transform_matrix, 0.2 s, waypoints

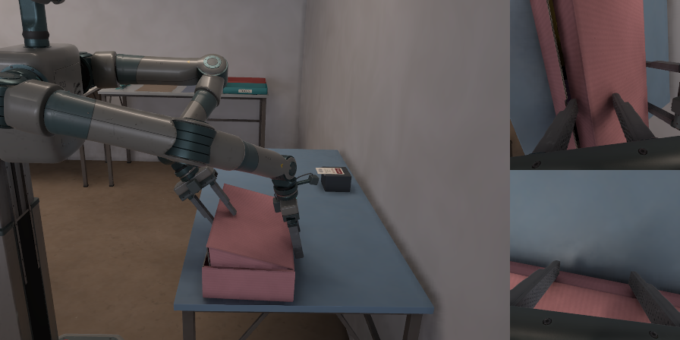R 785 -35 74, 24 11 -96, -2 -99 -12, 120. L 556 4 132, 59 -2 -80, 80 -4 60, 60. Base. Camera 620 -1260 752, 2 94 -34, 100 -1 3
right matrix: 0.970 -0.020 0.244 0.785 -0.049 -0.992 0.113 -0.035 0.240 -0.122 -0.963 0.074; gripper: 0.120
left matrix: 0.043 0.803 0.595 0.556 0.999 -0.036 -0.023 0.004 0.003 0.595 -0.803 0.132; gripper: 0.060
base: 0.000 0.000 0.000

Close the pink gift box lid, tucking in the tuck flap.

right matrix: 0.970 -0.015 0.241 0.782 -0.044 -0.992 0.115 -0.035 0.238 -0.122 -0.964 0.073
left matrix: 0.043 0.815 0.579 0.558 0.999 -0.034 -0.025 0.004 -0.001 0.579 -0.815 0.131; gripper: 0.067
